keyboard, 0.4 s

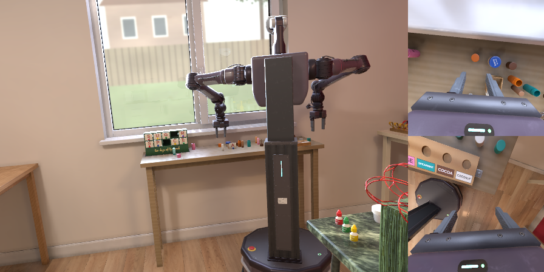R 741 360 1988, 0 100 0, 87 0 49, 90. L 95 389 2147, -3 98 21, 99 0 14, 46. Base. Camera 481, -1 17 98, 100 7 0

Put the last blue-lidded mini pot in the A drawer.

L> d48 f16 w27 i1
